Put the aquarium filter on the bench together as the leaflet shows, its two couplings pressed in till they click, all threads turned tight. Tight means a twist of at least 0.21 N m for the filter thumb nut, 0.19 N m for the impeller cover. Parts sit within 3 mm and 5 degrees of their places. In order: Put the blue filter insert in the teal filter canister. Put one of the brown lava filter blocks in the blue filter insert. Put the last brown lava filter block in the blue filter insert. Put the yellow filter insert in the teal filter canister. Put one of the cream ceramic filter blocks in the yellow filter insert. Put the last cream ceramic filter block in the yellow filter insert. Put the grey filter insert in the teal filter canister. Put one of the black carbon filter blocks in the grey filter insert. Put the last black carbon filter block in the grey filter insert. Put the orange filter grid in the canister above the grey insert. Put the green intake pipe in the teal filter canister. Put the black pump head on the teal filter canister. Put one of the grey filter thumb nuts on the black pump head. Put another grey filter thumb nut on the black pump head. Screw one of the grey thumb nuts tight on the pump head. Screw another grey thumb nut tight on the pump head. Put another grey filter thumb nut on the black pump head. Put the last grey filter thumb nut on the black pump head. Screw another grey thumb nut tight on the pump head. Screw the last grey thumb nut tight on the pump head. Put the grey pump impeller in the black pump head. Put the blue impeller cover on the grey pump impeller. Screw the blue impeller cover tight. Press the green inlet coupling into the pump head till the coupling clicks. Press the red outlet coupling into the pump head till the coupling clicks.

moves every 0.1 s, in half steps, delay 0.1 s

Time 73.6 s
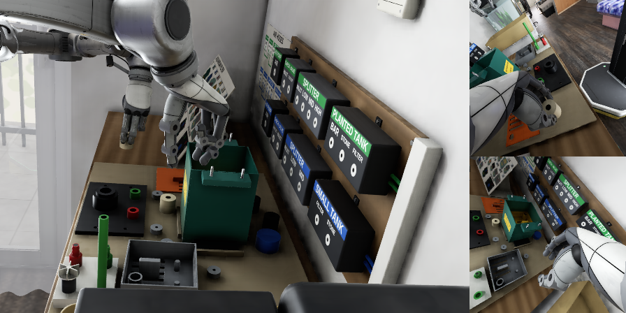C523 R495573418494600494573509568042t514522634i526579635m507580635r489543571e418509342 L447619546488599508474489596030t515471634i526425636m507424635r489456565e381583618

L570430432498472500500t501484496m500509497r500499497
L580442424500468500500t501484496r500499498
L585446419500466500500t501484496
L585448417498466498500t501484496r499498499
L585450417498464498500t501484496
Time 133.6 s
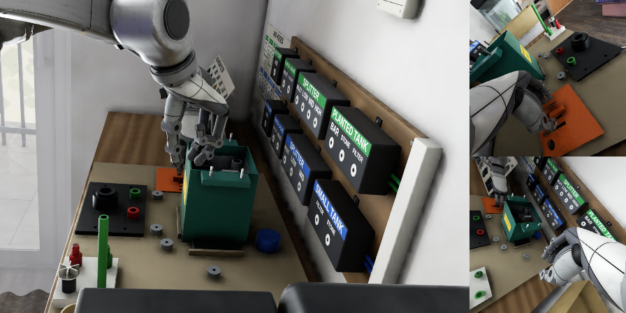C523 R495573418494600494573509568022t515532634i526570635m507570635r489544571e417508342 L486636538499600506486493599041t514478634i525421636m507420635r489457571e419543598

L498504500t500497500i500504500m500502500
L498518500t501495500i500507500m500505500
L498532500t501495500i500507500m500505500
L498538498500500498500t501495500m500505500
L498532498t500498499i500503499m500501499
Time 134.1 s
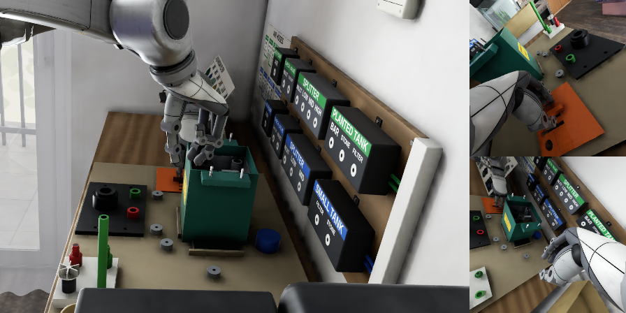C523 R495573418494600494573509568022t515532634i526570635m507570635r489544571e417508342 L486640538499600507486493599032t515474634i525427636m507425635r489457571e420546598

L498514500t500501500i500500499m500501500
Lt499500500
Lt500494499i500502500m500503500r500500499
Lt501487497i499506499m500506498r500500497
Lt501485496i499507498m500507497r500500497
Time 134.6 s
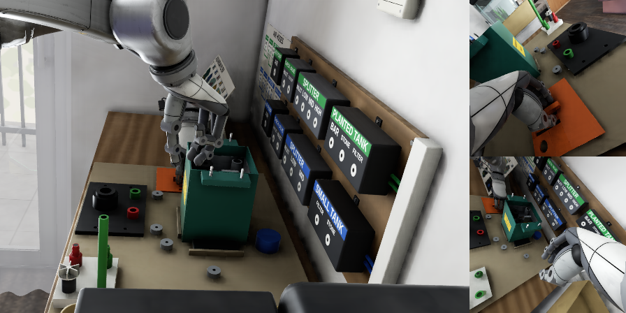C523 R495573418494600494573509568022t515532634i526570635m507570635r489544571e417508342 L486644538499600507486493599026t515471634i525429635m507427635r489457571e421548598

Lt499504502i501497501m500499501r500500501
hold
L498498498t498510502i501494501
Lt499503500i500498500
hold
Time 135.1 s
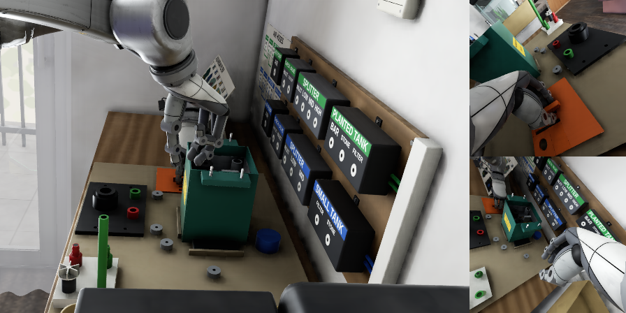C523 R495573418494600494573509568022t515532634i526570635m507570635r489544571e417508342 L487644538499600507486493599024t515470635i526429635m507429635r489457571e421548598

hold
Lt501497500i500502500m500503500
Lt501494500i500505500m500505500
Lm500505500
Lt501496500i500505500m500505500
Lt501496500i500505500m500505500
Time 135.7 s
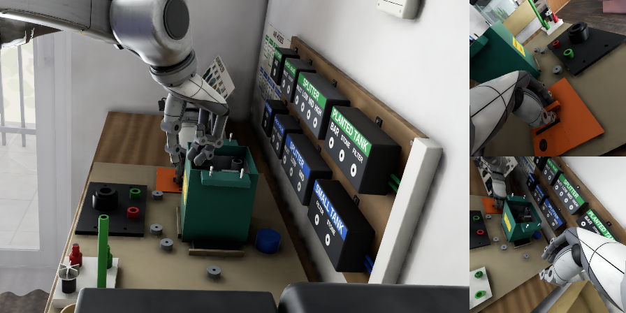C523 R495573418494600494573509568022t515532634i526570635m507570635r489544571e417508342 L487644538499600507486493599015t516465634i526433635m507434635r489457571e421548598

Lt501496500i500505500m500505500
Lt501496500i500505500m500506500
Lt500499500i500502500m500502499
Lt501492498i499503499m500504498r500500499
Lt502485495i498505498m499506497r500500497
L498490500t502481493i498507497m499508496
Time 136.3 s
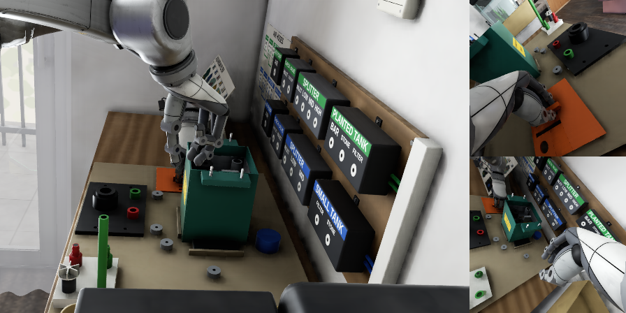C523 R495573418494600494573509568022t515532634i526570635m507570635r489544571e417508342 L487644538499600507486493599009t516463635i526438636m507438636r489457571e421548598

L498458500t502483494r500500497e498478498
L498428500t501483494i499510496m500510495r500500497e490458500
L498408500t501484495r500500497
L498402500t501483494r500500497
L498402500t501483494i498509497r500499497e484458499
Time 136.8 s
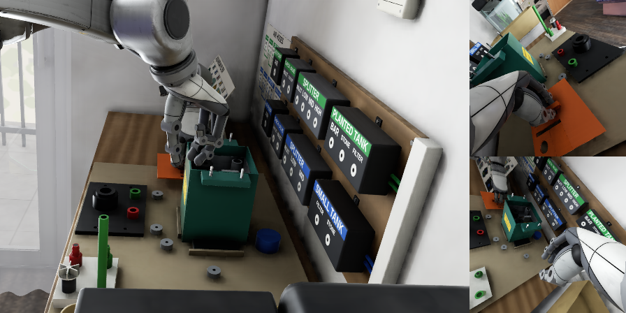C523 R495573418494600494573509568022t515532634i526570635m507570635r489544571e417508342 L487631538500600506486494599007t517461634i526438635m507438636r489457566e418540599

L498402500t501483494r500499497e486456496
L498400500t501483494
L500400496t501483494r500499498
L504400486t501483494e498464486
L511406470t501483494r500498499e513462472
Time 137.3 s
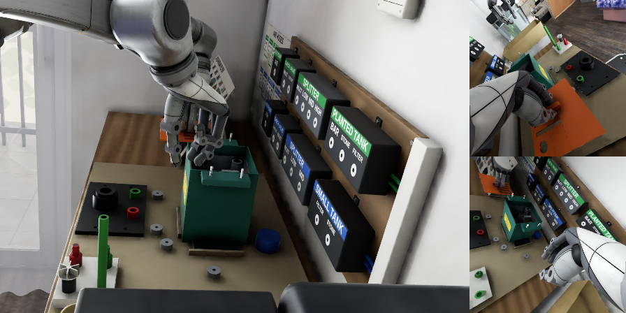C523 R495573418494600494573509568022t515532634i526570635m507570635r489544571e417508342 L487604538500600506486494599007t517461634i526438635m508438636r489456562e412529599

L524422439t501483494
L537444413t501483494i498508497
L545468395t501483494e570484424
L550486385t501483494e573490414
L550492383t501483494e573498408
